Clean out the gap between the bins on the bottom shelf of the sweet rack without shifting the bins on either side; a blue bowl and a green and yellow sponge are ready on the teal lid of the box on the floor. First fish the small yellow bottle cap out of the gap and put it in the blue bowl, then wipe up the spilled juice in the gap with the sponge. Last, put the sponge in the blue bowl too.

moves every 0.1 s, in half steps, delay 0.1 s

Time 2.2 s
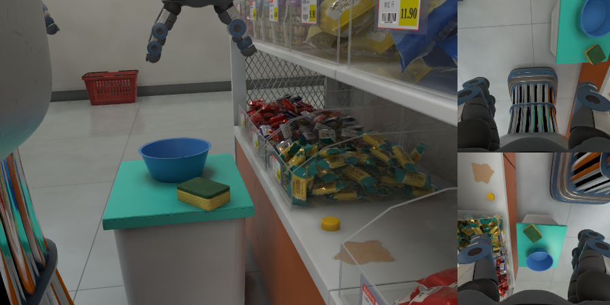C517 R488512422500600500401500487115t500428616i515570617m485570617e482381422 L402502455500600500599500513115t500572616i515429617m485429617e389383415

hold
R500506500 L500506500
R500520500e500520500 L500520500e500520500
R500534500e501534497 L500534500e499536498
R499540498e501540497 L499540498e499542498
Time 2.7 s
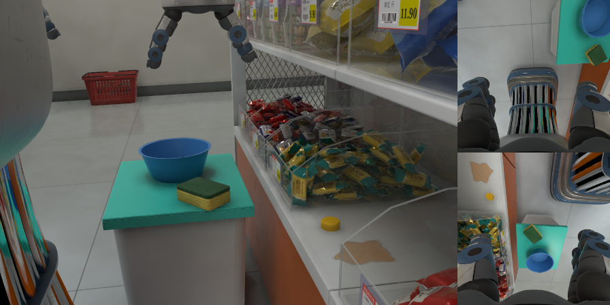C517 R488516422500600500401500487115t500428616i515570617m485570617e482383423 L402506455500600500599500513115t500572616i515429617m485429617e390385415

R500536500e501538497 L500536500e499538498
R500528500e501528497 L500526500e500528500
L502512499
hold
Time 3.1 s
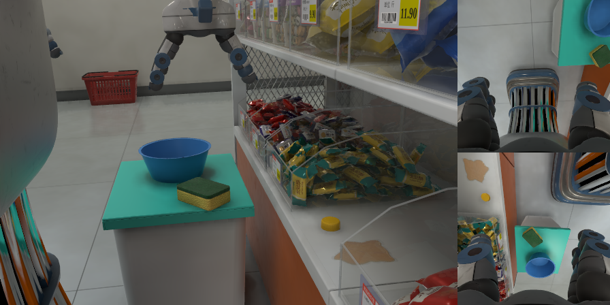C517 R488523422500600500401500487115t500428616i515570617m485570617e482391422 L402512455500600500599500513115t500572616i515429617m485429617e389393415

hold
hold
hold
R503508498500518490500t500502500i500497500m500497500
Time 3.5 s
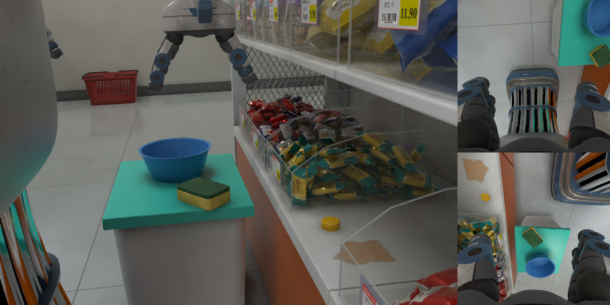C517 R488523422500600500401500487115t500428616i515570617m485570617e482391422 L402513455500600500599500513115t500572616i515429617m485429617e390393415

R509518496503540479500t500509500i500491500m500491500
R514526495509560470500t500512500i500488500m500488500 L498500501
R518532495516578463500t500511499i500489499m500489499
R520534494526586460500t500510499i500490499m500490499
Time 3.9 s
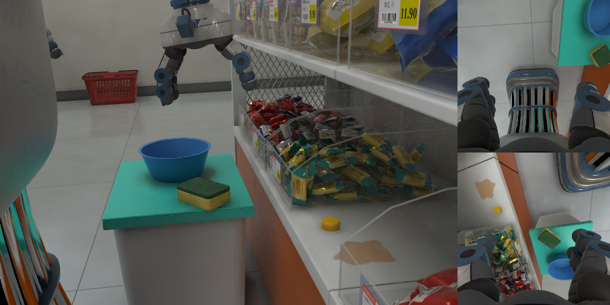C517 R490527422517598501404517523100t500438617i515560618m485560618e468397430 L402513455500600500599500513115t500572616i515429617m485429617e389393415

R522534493535588462500t500511500i500489500m500489500
R520534491543588468500t500512500i500488500m500488500
R519532492551586472500t500512500i500488500m500488500
R520530491557582478500t500501500i500499500m500499500
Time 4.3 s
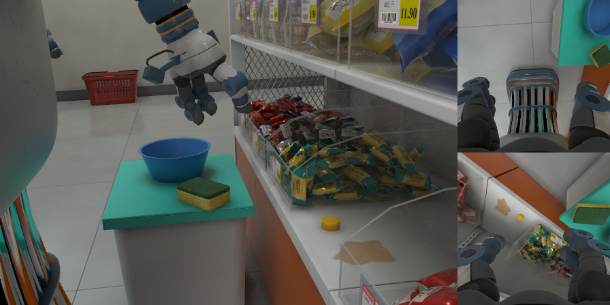C517 R495535420545589507447521582075t500450616i515548618m485548618e447414438 L402513455500600500599500513115t500572616i515429617m485429617e389393415

R519530489562580482500t500507499i500494499m500494499
R521530488567576488500t500504500i500496500m500496500
R522530490570572493500t500505500
R524530489575570497500t500512498i500490499m500490499
